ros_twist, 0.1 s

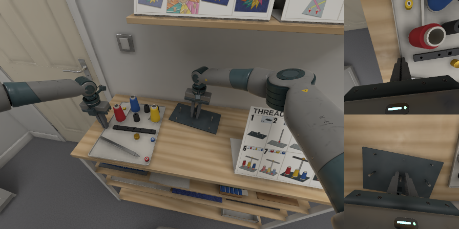R 738 -60 27, 0 0 -100, 25 97 0, 20. L 614 432 19, 0 0 -100, -6 -100 0, 3. Base. Head 6 45. Camera 137 11 630, 70 7 -71, 10 -99 0

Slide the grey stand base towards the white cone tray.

right_twist: {linear: {x: 0.009, y: -0.008, z: -0.001}, angular: {x: -0.01, y: -0.08, z: -2.06}}
right_gripper: {position: 0.020}
left_twist: {linear: {x: 0.002, y: -0.004, z: 0.001}, angular: {x: 0.00, y: 0.00, z: 0.00}}
left_gripper: {position: 0.000}
cmd_vel: {linear: {x: 0.000, y: 0.000}, angular: {z: 0.00}}
head: {pan: 0.00, tilt: 0.00}
